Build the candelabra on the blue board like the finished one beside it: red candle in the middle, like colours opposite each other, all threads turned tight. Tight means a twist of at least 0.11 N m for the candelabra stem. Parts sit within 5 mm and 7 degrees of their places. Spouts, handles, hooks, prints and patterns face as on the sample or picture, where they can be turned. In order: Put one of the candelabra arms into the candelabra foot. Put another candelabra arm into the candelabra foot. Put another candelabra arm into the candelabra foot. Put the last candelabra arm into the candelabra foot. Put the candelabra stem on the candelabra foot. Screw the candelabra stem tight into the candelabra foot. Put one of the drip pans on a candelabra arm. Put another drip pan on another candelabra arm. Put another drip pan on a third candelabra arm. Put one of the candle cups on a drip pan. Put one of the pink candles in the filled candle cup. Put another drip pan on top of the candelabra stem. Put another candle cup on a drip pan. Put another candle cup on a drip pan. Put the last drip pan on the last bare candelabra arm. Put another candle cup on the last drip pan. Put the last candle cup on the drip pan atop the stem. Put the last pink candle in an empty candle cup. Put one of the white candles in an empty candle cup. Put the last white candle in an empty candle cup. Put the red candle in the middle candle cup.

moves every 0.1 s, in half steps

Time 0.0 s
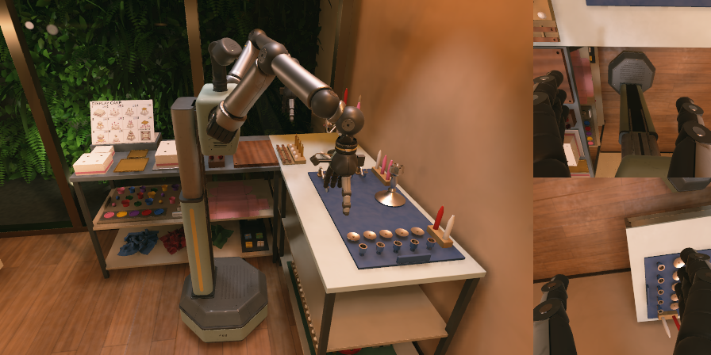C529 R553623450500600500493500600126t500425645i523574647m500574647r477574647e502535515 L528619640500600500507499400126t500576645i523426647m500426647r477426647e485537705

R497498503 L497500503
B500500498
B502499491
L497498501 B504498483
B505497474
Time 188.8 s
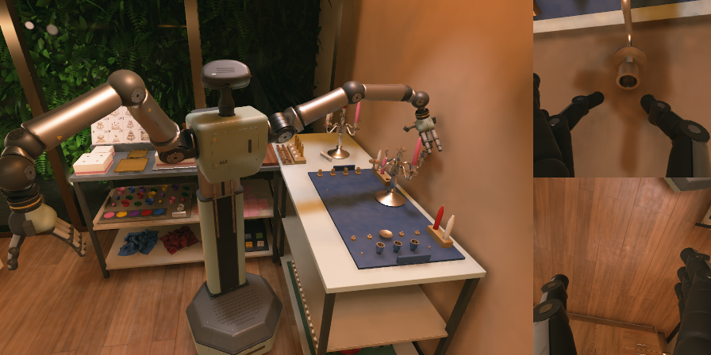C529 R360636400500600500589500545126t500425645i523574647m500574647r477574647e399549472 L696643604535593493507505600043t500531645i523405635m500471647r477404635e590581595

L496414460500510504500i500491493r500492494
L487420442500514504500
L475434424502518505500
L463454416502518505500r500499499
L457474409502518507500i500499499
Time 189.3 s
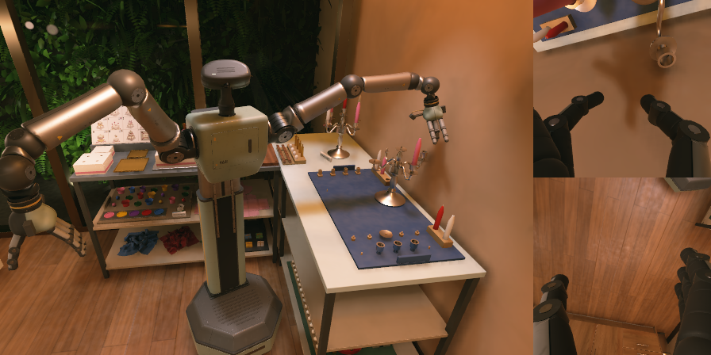C529 R360636400500600500589500545126t500425645i523574647m500574647r477574647e399549472 L690627584529595490521504598043t500531645i523398630m500470647r477398630e587573590

L453490410502518507500
L449504413500518506500
L449512415500518506500
L449518415502520507500
L449524415502520507500
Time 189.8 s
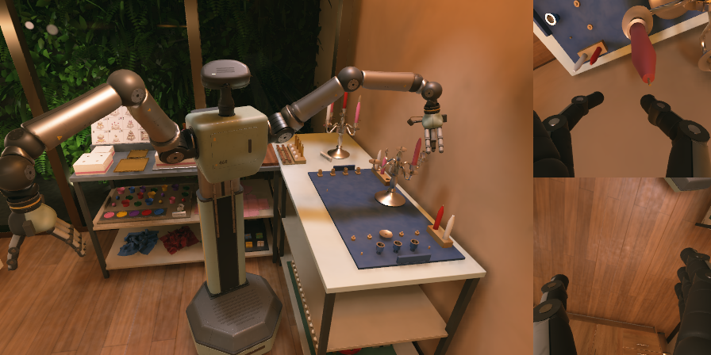C529 R360636400500600500589500545126t500425645i523574647m500574647r477574647e399549472 L677630560521597487538504592043t500531645i523398629m500470647r477398629e581562574

L446530416502518505500
L445534420502518505500
L446536422502518505500e484500434
L445540424502520505500
L446544427502518505500
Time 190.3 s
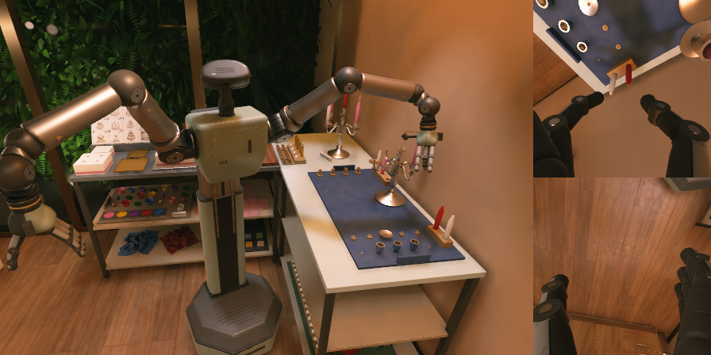C529 R360636400500600500589500545126t500425645i523574647m500574647r477574647e399549472 L662641537514598487554504584043t500531645i523398629m500470647r477398629e574560555

L447546429504518506500
L447550431504520506500
L446552433502518505500
L447554435502518505500
L447558437504518506500
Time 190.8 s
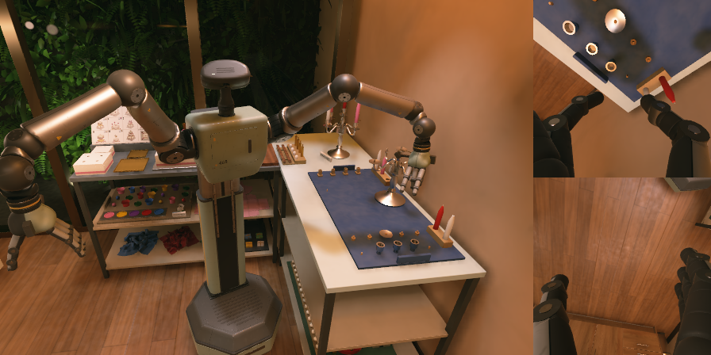C529 R360636400500600500589500545126t500425645i523574647m500574647r477574647e399549472 L647657518507599489568504574043t500531645i523398629m500470647r477398629e568563539

L446560439505518504500
L446562444505518504500
L447566448505518504500
L446570450505520504500
L447574454505520504500
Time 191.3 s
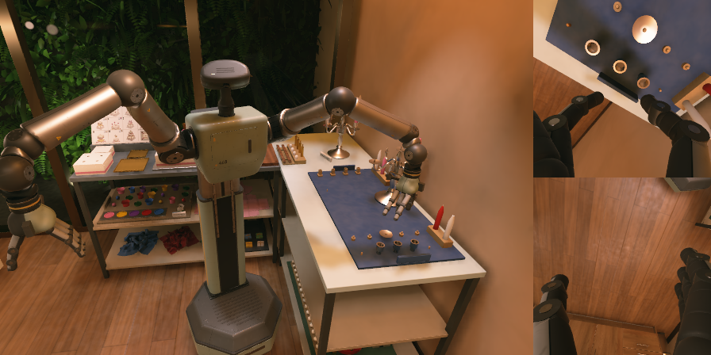C529 R360636400500600500589500545126t500425645i523574647m500574647r477574647e399549472 L632676502501600494580503560043t500531645i523398629m500470647r477398629e562571524

L446578461505518504500
L447580470504518501500
L448582479504518501500e476560449
L452580491504512501500e479562454
L457578501504508501500e484556464
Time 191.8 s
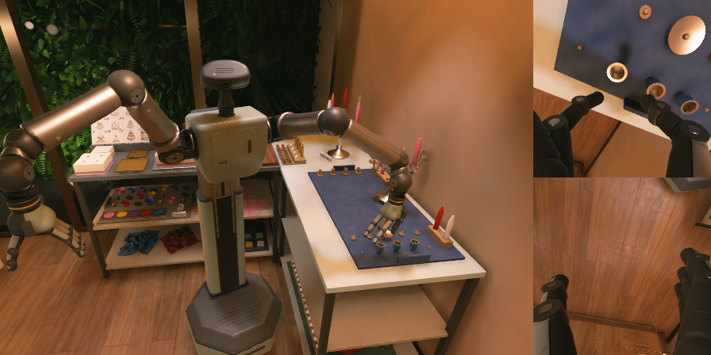C529 R360637400500600500589500545126t500425645i523574647m500574647r477574647e399549472 L617699496498600498588502548043t500531645i523398629m500470647r477398629e555585511

L472556507e491536479
L484536509499502502500e495532485
L493514508
hold
hold
hold
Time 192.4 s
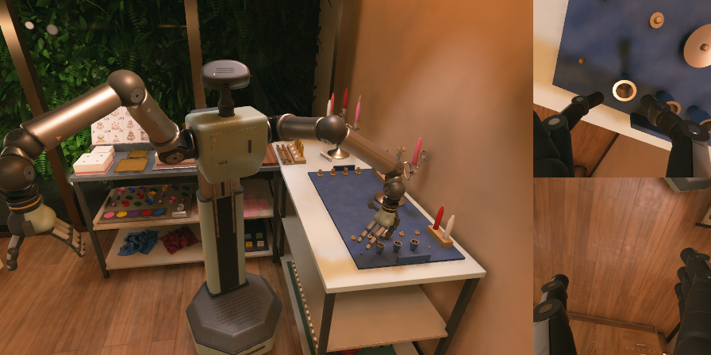C529 R360637400500600500589500545126t500425645i523574647m500574647r477574647e399549472 L614706497497600499588503547043t500531645i523398629m500470647r477398629e553591507

hold
L501500503
L503500503
hold
hold
hold
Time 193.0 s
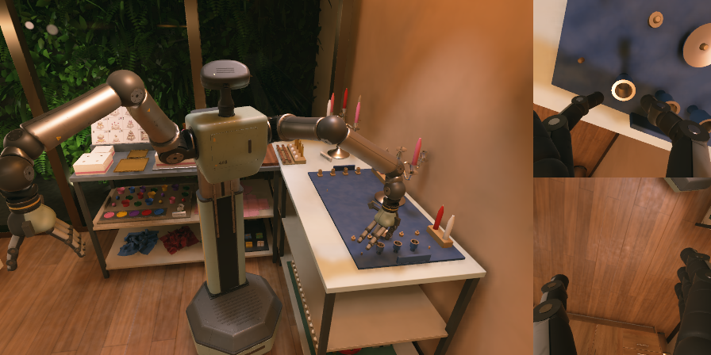C529 R360637400500600500589500545126t500425645i523574647m500574647r477574647e399549472 L614706497497600499588503547043t500531645i523398629m500470647r477398629e554591507

L499512502
L499528502
L501534503e503538491
L501530503501500498500t500498500m500502500e497542486
L499526502t500495500m500506500
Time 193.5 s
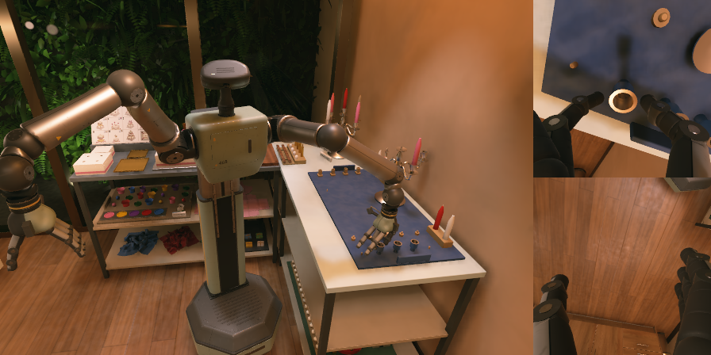C529 R360636400500600500589500545126t500425645i523574647m500574647r477574647e399549472 L614713497498600499588502547042t500531645i523398629m500471647r477398629e554598505

L499520502t500492500m500509500
Lt500489500m500511500
Lt500495500m500505500
Lt500499500
L499500502t500496498i500502502m500508497r500501501
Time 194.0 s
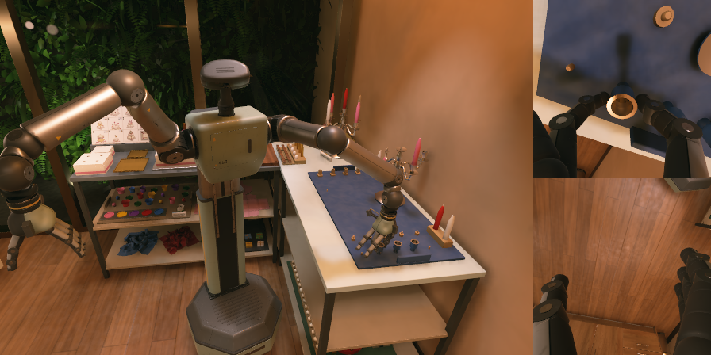C529 R360637400500600500589500545126t500425645i523574647m500574647r477574647e399549472 L614715497498600499588502547029t500525645i523398629m500478647r477398629e554600505

Lt500492497i500506505m500514495r500505504
Lt500489496m500517493r500506505
Li500506505r500506505
Lt500489497i500506505m500517494r500506505
L501496503i500507505r500507505
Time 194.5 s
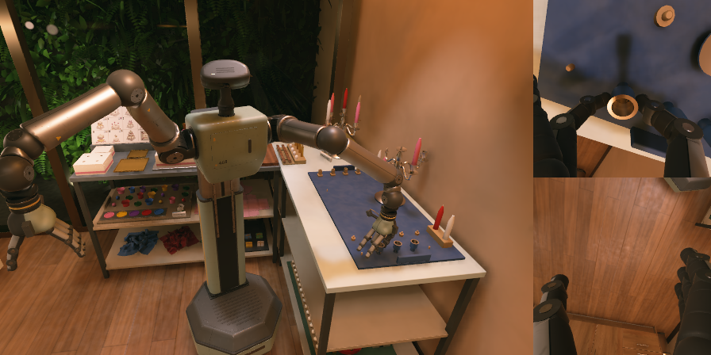C529 R360637400500600500589500545126t500425645i523574647m500574647r477574647e399549472 L614716497498600499588502547026t500524645i523406636m500480646r477406636e554600505

L501480503i500507505r500507504
L500462504i500507504r500507504
L501444515i500506504r500507504
L502430529i500505503r500507504
L507422550i500505503r500507504
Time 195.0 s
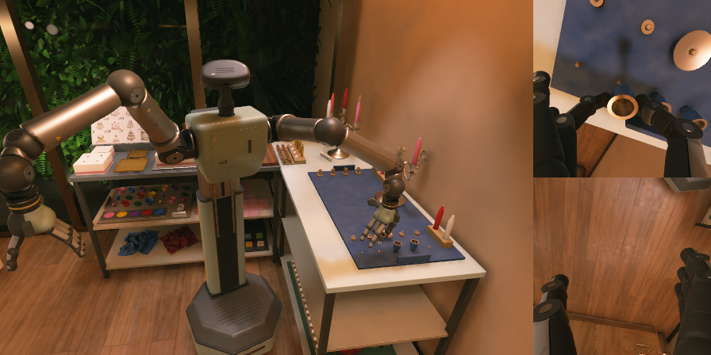C529 R360637400500600500589500545126t500425645i523574647m500574647r477574647e399549472 L615702501498600499588502547026t500524645i523415642m500480646r477416642e552592506

L509420567i500502501m500516495r500507503
L513426580499500502500
L515430587i500501500
L515436591
L514438593i500502501m500517494
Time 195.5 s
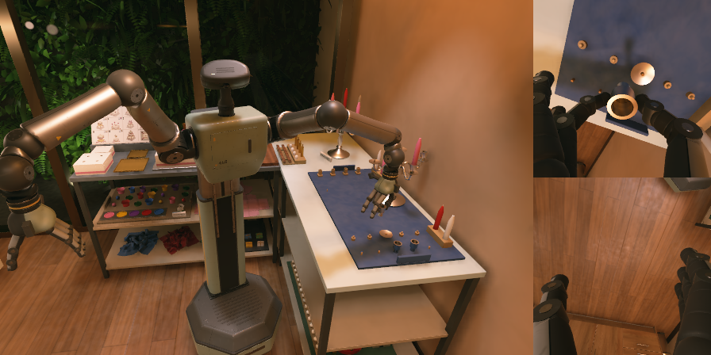C529 R360636400500600500589500545126t500425645i523574647m500574647r477574647e399549472 L619682523498600499588502547026t500523645i523418643m500480647r477422645e553580512

L516442594i500503501
L516444595500498500500
L516448595
L515450597i500502501
L517450598
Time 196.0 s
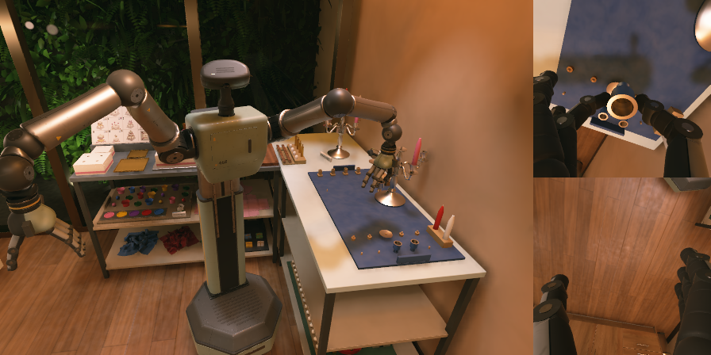C529 R360637400500600500589500545126t500425645i523574647m500574647r477574647e399549472 L624667549498600499588502548026t500523645i523421645m500480647r477422645e560572522

L517452598
L516454600e530472558
L516454600e525458571
L516456600e524462573
L517458602
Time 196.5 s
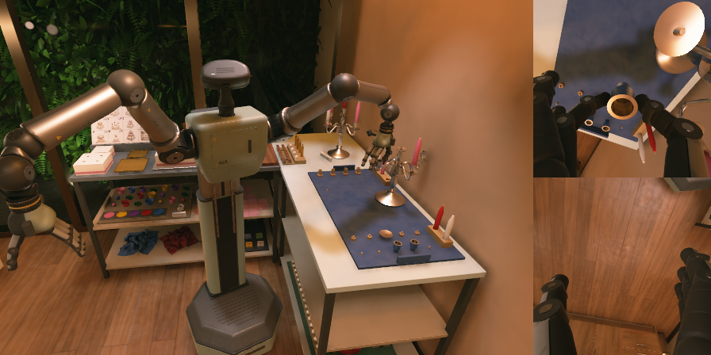C529 R360636400500600500589500545126t500425645i523574647m500574647r477574647e399549472 L629655577498600499588502548026t500523645i523422645m500480647r477422645e568563539

L516464600
L516468594
L512480571500498500500
L507492550
L504496525
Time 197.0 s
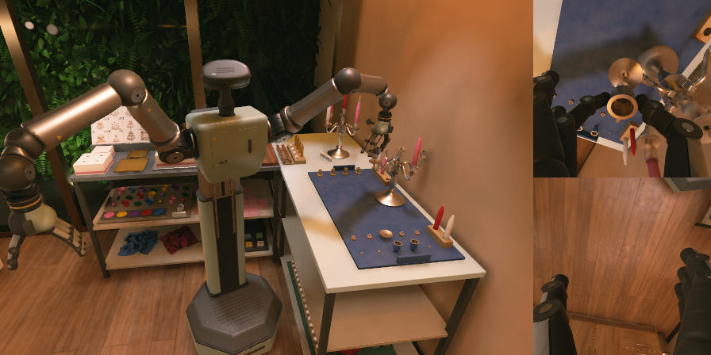C529 R360636400500600500589500545126t500425645i523574647m500574647r477574647e399549472 L633649596498600498587502548026t500523645i523422645m500480647r477422645e574560554

L499498508
hold
hold
hold
hold
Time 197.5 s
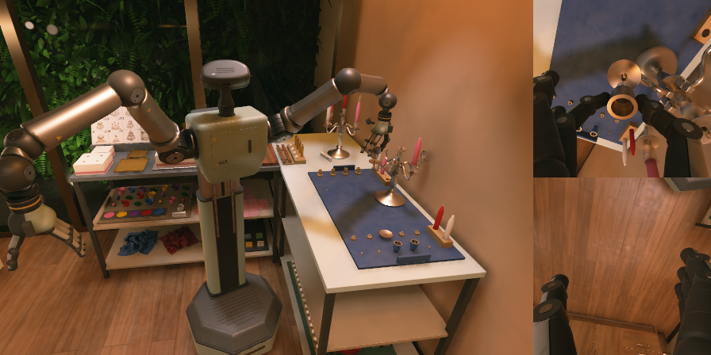C529 R360636400500600500589500545126t500425645i523574647m500574647r477574647e399549472 L633649596498600499588502548026t500523645i523422645m500480647r477422645e574561555

hold
L497498501
hold
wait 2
L495502507
L493504508
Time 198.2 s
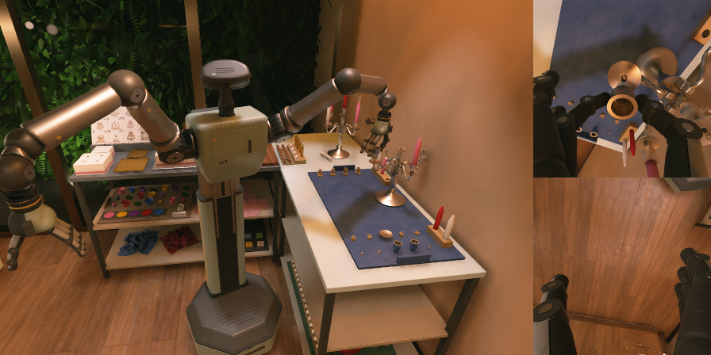C529 R360636400500600500589500545126t500425645i523574647m500574647r477574647e399549472 L633650597498600499588502548026t500523645i523422645m500480647r477422645e574561555

L493506508501500498500
L496510505
L497512503
L499512502
L499512502
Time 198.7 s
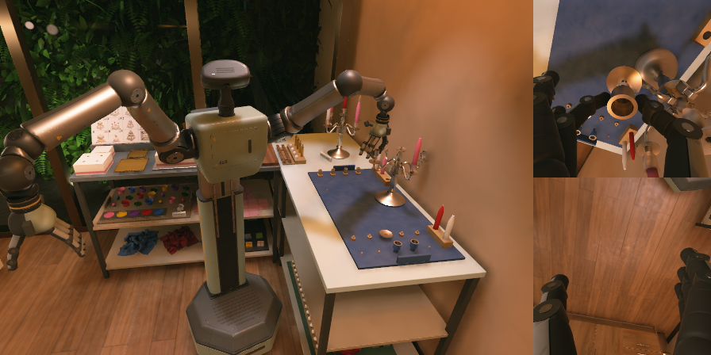C529 R360636400500600500589500545126t500425645i523574647m500574647r477574647e399549472 L633653598499600499588501548026t500523645i523422645m500480647r477422645e575562553

L499512502
L497514501
L497514501
L499516502
L499516502
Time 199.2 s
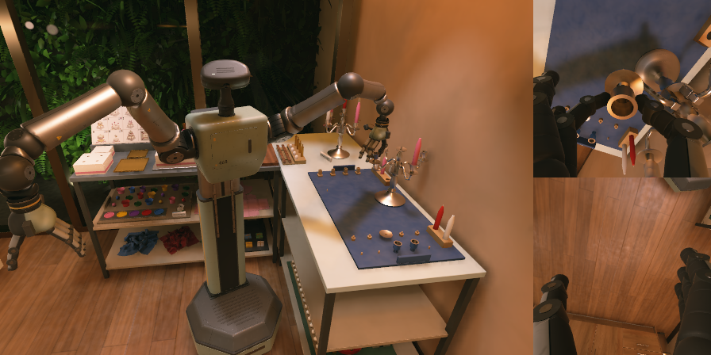C529 R360636400500600500589500545126t500425645i523574647m500574647r477574647e399549472 L633657597499600499588501548026t500523645i523422645m500480647r477422645e577564553

hold
hold
hold
L499500502500498500500t500495498m500509497
L499500502500496500500t500499500m500501500
L497498501500496500500t500501500m500499500
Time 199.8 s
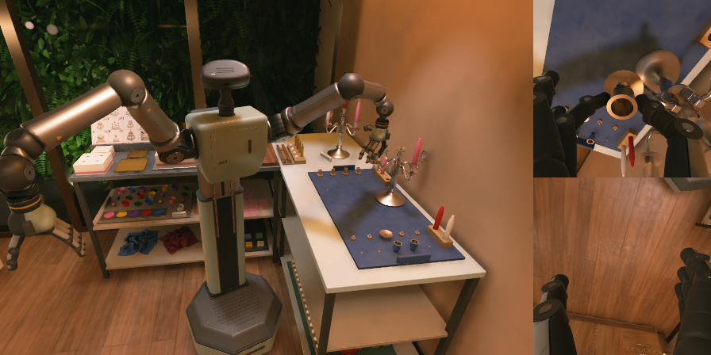C529 R360636400500600500589500545126t500425645i523574647m500574647r477574647e399549472 L633658598499600499587501550027t500524645i523422645m500479647r477422645e577565553

Lt500501500
Lt500501500m500500499
L499498502t500501500i500498499m500499500r500498499
L499488504t500505500i500495498m500494500r500495498
L499476504t500507500i500487493m500492500r500486493
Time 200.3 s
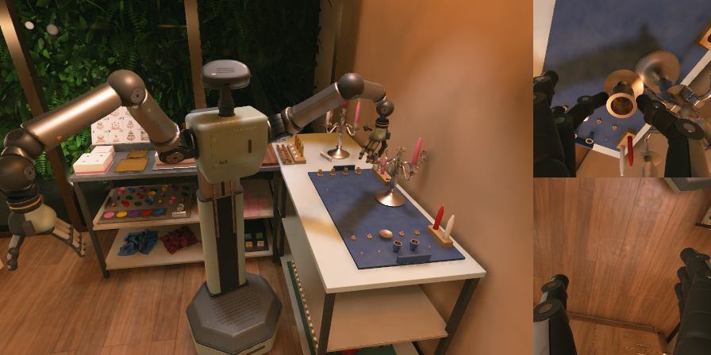C529 R360636400500600500589500545126t500425645i523574647m500574647r477574647e399549472 L633657598499600499586501550033t500526645i523420644m500476647r477421644e577564553

L497464501i500486492m500494500r500484491
L496458499t500501500i500484489m500499500r500487491
L497458484t500502500i500488491m500498500r500488491
L498468465502502501500t500505500i500491493m500495500
L499494440504506501500t500509500m500491500
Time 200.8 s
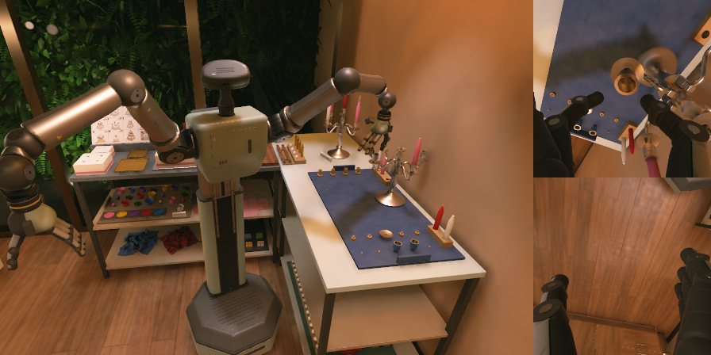C529 R360636400500600500589500545126t500425645i523574647m500574647r477574647e399549472 L632648594499600500587501550045t500532645i523401632m500469647r477400631e572560552

L499518416505510504500t500510500i500497498m500490500r500497498
L497538405507512505500i500499499
L496550407507512505500
L497554411506512502500i500499499
L498556414506514502500
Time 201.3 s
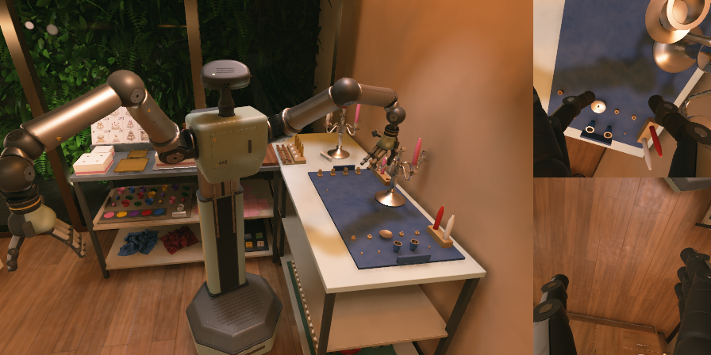C529 R360637400500600500589500545126t500425645i523574647m500574647r477574647e399549472 L632658569496600506591501540064t500541645i523400631m500460647r477397629e568567535

L497560416507514503500i500497497
L498564418507512505500
L498568418506512502500
L500570421506514502500i500497497
L499572423507514503500
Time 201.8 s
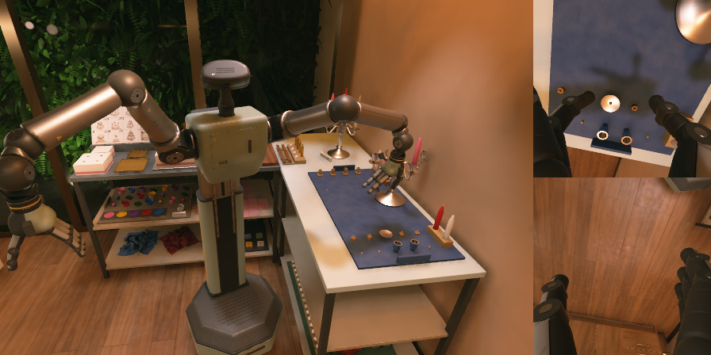C529 R360636400500600500589500545126t500425645i523574647m500574647r477574647e399549472 L631677546494599514596502529064t500542645i523400631m500460647r477397629e566579522

L498574425507512503500
L499578429506512500500
L500580438506512500500
L499584444506512502500
L500584455506512502500
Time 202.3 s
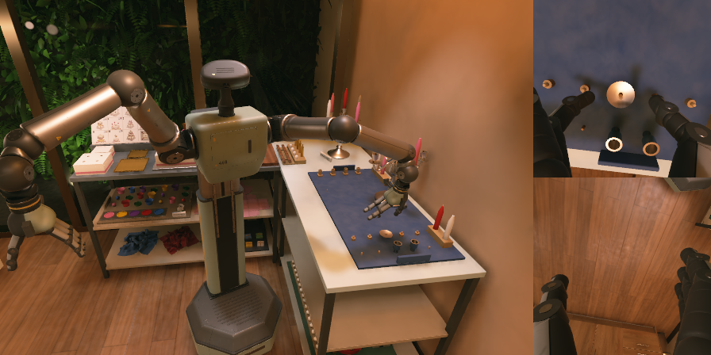C529 R360637400500600500589500545126t500425645i523574647m500574647r477574647e399549472 L630699527493597522598503518064t500542645i523400631m500460647r477397629e566595514

L499566474
L499544491501502498500
L498522499
hold
hold
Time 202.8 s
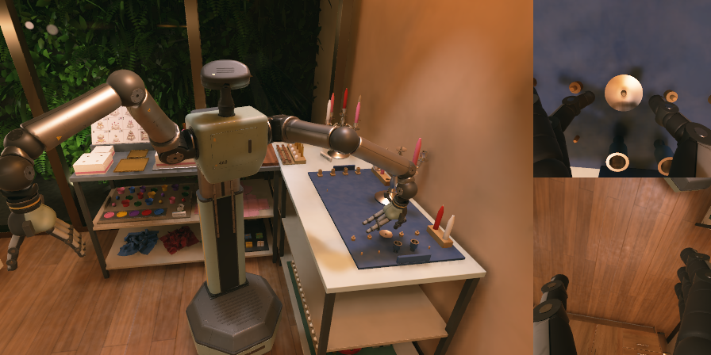C529 R360636400500600500589500545126t500425645i523574647m500574647r477574647e399549472 L630711523494597524599502515064t500542645i523400631m500460647r477397629e567603513

hold
hold
hold
L501498503
hold
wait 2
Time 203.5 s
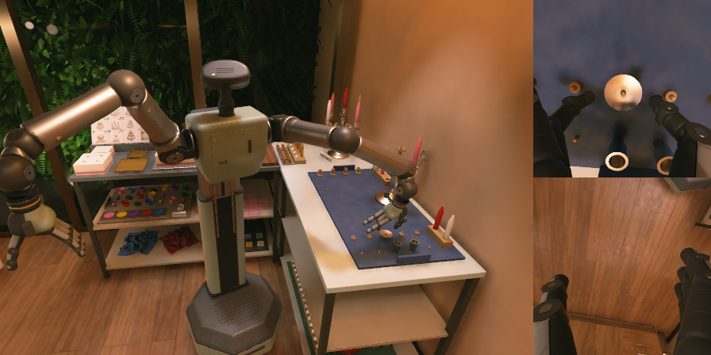C529 R360636400500600500589500545126t500425645i523574647m500574647r477574647e399549472 L630710523494597524599502515064t500542645i523400631m500460647r477397629e567603513

L500510500
L500522500
L499528502
L499528502t500498500i500498498m500502500
L499524502499500502500t500495500m500505500
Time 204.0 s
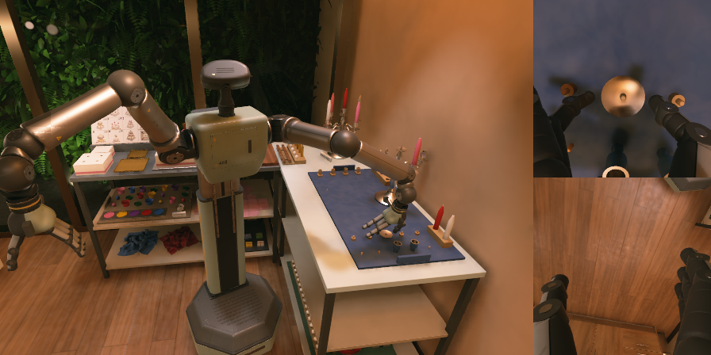C529 R360636400500600500589500545126t500425645i523574647m500574647r477574647e399549472 L630717523494597524599503515063t500541645i523400631m500460647r477397629e568607514

L499518502m500509500
Lt500495500m500505500
Lt500495500m500505500
Lt500495500m500504500
Lt500499500m500501500
Lt500497499i500499499m500505499r500502501
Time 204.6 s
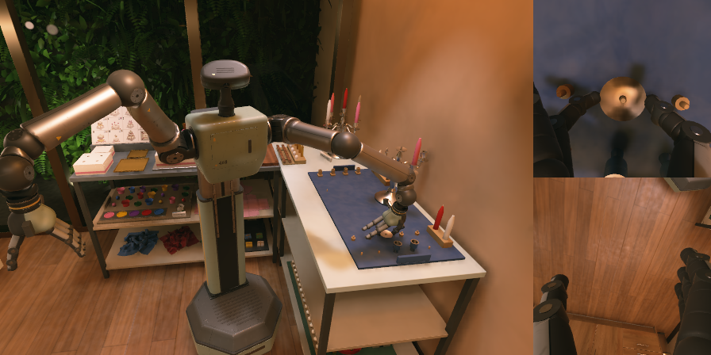C529 R360637400500600500589500545126t500425645i523574647m500574647r477574647e399549472 L630719523493597524599503515051t500536645i523400632m500467647r477397629e569609514

Li500501500r500504503
Lt500496499i500502501m500506499r500505504
Li500501501r500505504
Lr500505504
Li500498498r500506504
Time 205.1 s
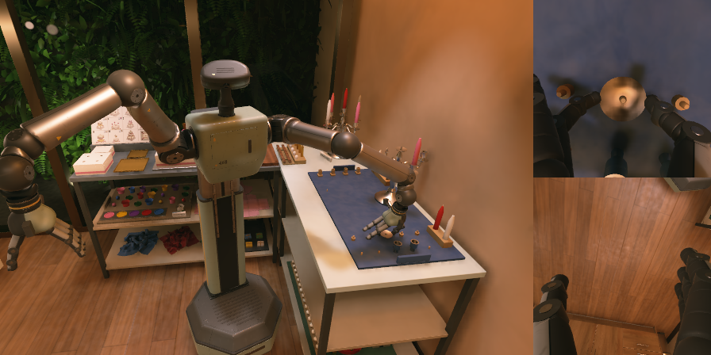C529 R360636400500600500589500545126t500425645i523574647m500574647r477574647e399549472 L630719523493597523599503515050t500535645i523405636m500468647r477404634e569609514

L499496502
L499484502
L499468504i500503502r500502501
L500446511500502500500i500505503r500501501
L502428522500504500500
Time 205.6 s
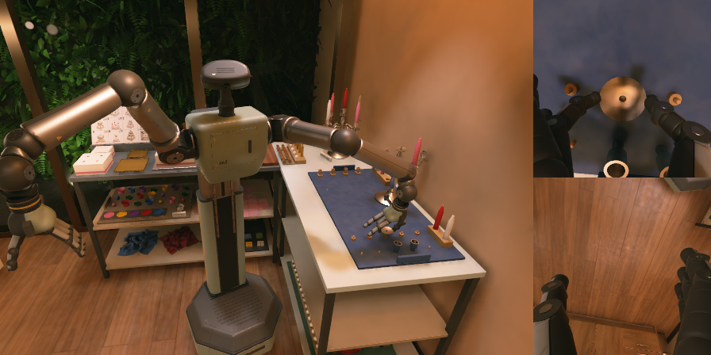C529 R360636400500600500589500545126t500425645i523574647m500574647r477574647e399549472 L630712523493597524599503514050t500535645i523407636m500468647r477409638e568604514

L507416539500510500500
L509414555500514500500
L511412562500516500500
L512416566500518500500
L513420569499518502500
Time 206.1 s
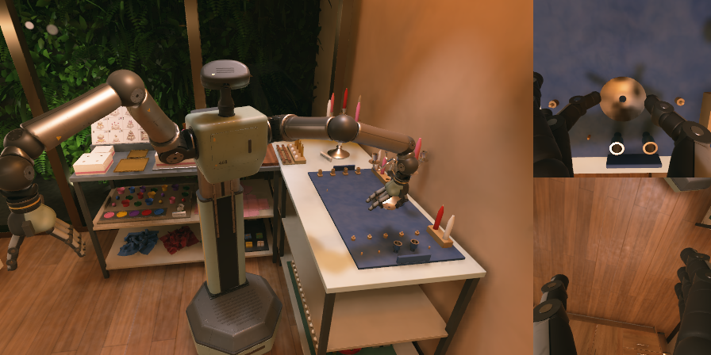C529 R360636400500600500589500545126t500425645i523574647m500574647r477574647e399549472 L634689537497597524600503501050t500535645i523409638m500468647r477409638e565592514

L515420574499518502500
L516424577500518500500e507464522
L516426578502518501500
L515426580502518501500
L515428580500518500500
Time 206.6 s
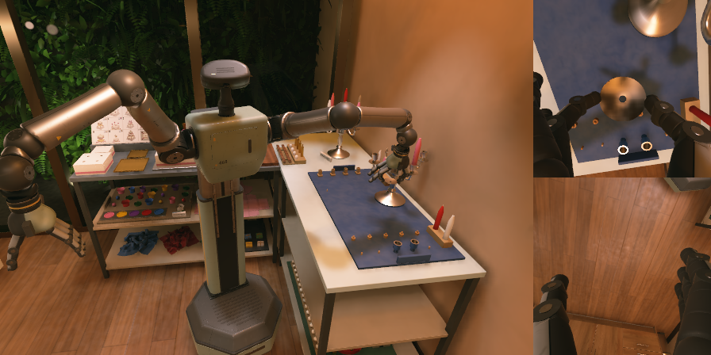C529 R360636400500600500589500545126t500425645i523574647m500574647r477574647e399549472 L638667558501597524599503483050t500535645i523409638m500468647r477409638e567582521

L517432581500518500500
L517432585500518500500e517462545
L517438585500518500500e515456551
L517440587500518500500e518464554
L518442588500518500500
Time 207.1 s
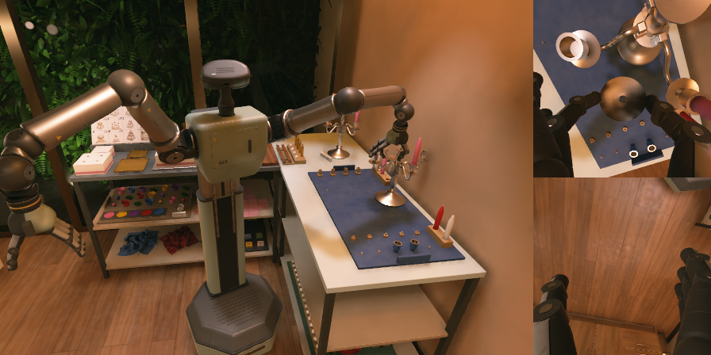C529 R360636400500600500589500545126t500425645i523574647m500574647r477574647e399549472 L644649581505597523594503466050t500535645i523409638m500468647r477409638e572572534

L520446591500518500500
L518452594500518500500e518468566
L519458599500518500500e518470573
L521470599501518498500e524486573
L522484602500518500500
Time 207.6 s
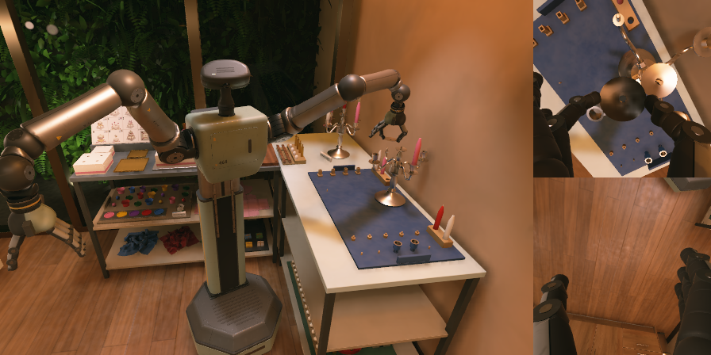C529 R360636400500600500589500545126t500425645i523574647m500574647r477574647e399549472 L650637607509597522587503450050t500535645i523409638m500468647r477409638e578566553

L520510595500518500500
L518538588501516498500
L513564562503514499500
L506578536503510499500
L502566518501506498500
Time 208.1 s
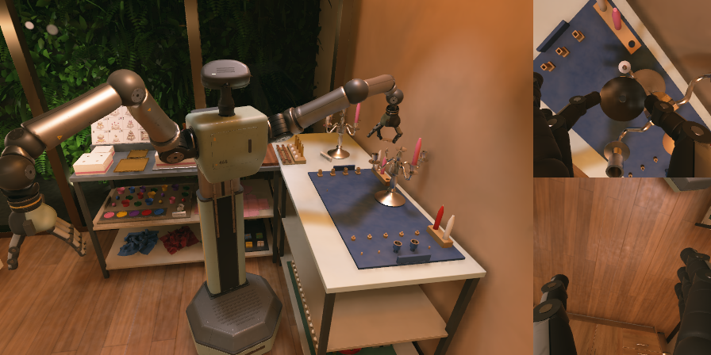C529 R360636400500600500589500545126t500425645i523574647m500574647r477574647e399549472 L655650626512597521579503438050t500535645i523409638m500468647r477409638e587574566

L498540506
L496518500
hold
hold
hold
